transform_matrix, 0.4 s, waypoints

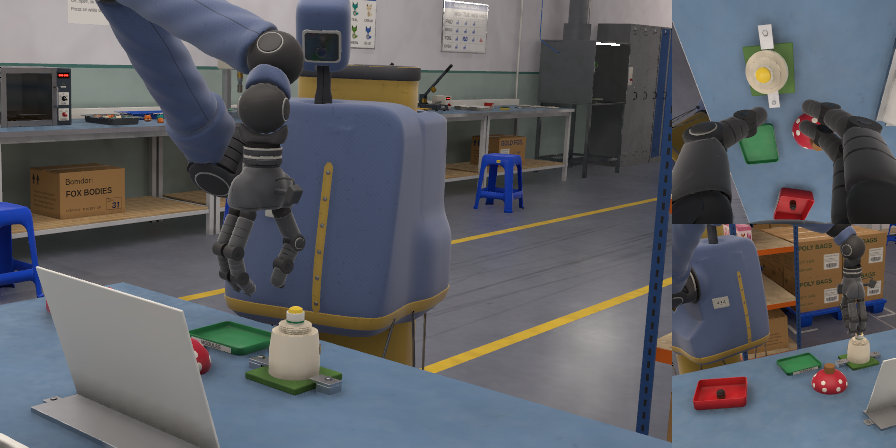R 643 175 959, 0 1 -100, 90 -43 0, 44, tips 0 -34 176, 15 33 178, -15 32 178. Camera 1955 883 1309, -90 -40 -17, -41 91 3
matrix: 0.430 0.903 0.004 0.643 0.903 -0.430 0.006 0.175 0.007 0.001 -1.000 0.959; gripper: 0.044; thumb: 0.000 -0.034 0.176; index: 0.015 0.033 0.178; middle: -0.015 0.032 0.178

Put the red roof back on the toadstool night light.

matrix: 0.525 0.851 0.003 0.676 0.851 -0.525 0.001 0.039 0.003 0.002 -1.000 0.923; middle: -0.015 0.033 0.178
